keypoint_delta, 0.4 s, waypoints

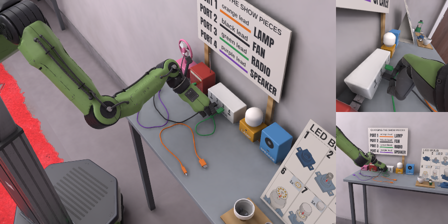R 59 1104 1005, 36 90 24, 55 0 -84, 3, tips 17 33 106, 18 59 108, 6 44 70, -10 41 62. Base. Camera 1127, -6 74 67, 100 8 0

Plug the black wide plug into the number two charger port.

R508499509504500495499500502t502512494i502489494m500500496r500501496 B500500500
